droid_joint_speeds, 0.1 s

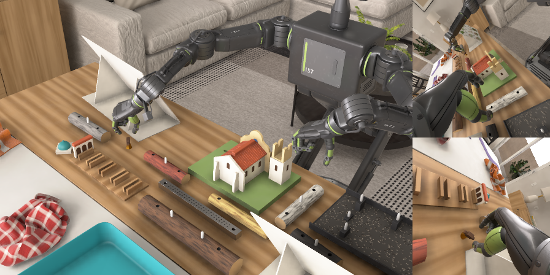R joints 92 30 -101 46 58 -76 59, 687 -407 832, -19 -21 -96, 74 -67 0, 22, tips 15 21 124, 15 72 126, 6 43 75, -10 40 67, -21 39 60. L joints 89 46 -61 71 113 -96 -58, 544 242 982, 0 0 -100, 0 100 0, 67, tips 15 -6 124, 23 -88 125, 7 -88 125, -10 -40 66, -21 -39 60. Torso joints 303. Base. Camera 1523 765 1789, -60 -56 -57, -69 73 0

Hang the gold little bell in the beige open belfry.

[-0.12, 0.03, 0.02, 0.05, -0.04, 0.09, 0.08, 0.85, 0.000, 0.000, 0.000, 0.000, -0.011, -0.005, 0.000, 0.000, 0.000, 0.000, 0.000, 0.000, 0.000, 0.000, 0.000, 0.00, 0.00, 0.00, 0.00, 0.00, 0.00, 0.00, 0.30, 0.000, 0.000, 0.000, 0.000, 0.000, 0.000, 0.000, 0.000, 0.000, 0.000, 0.000, 0.000, 0.000, 0.000, 0.000, 0.000, 0.000, 0.000, 0.00]
